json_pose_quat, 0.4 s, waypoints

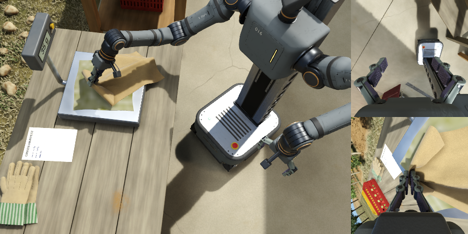R 698 -380 909, 61 -4 -79, -79 -3 -61, 3. L 402 337 1040, 0 0 -100, 0 -100 0, 106. Camera 903 357 2098, -29 -30 -91, -78 63 4
{"right": {"position": [0.698, -0.380, 0.909], "rotation": [0.210, -0.677, 0.662, -0.243], "gripper": 0.003}, "left": {"position": [0.402, 0.337, 1.040], "rotation": [0.000, -1.000, 0.000, 0.001], "gripper": 0.106}}

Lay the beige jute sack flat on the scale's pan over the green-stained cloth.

{"right": {"position": [0.738, -0.378, 0.909], "rotation": [0.223, -0.672, 0.656, -0.261], "gripper": 0.006}, "left": {"rotation": [0.000, -1.000, 0.000, 0.000]}}
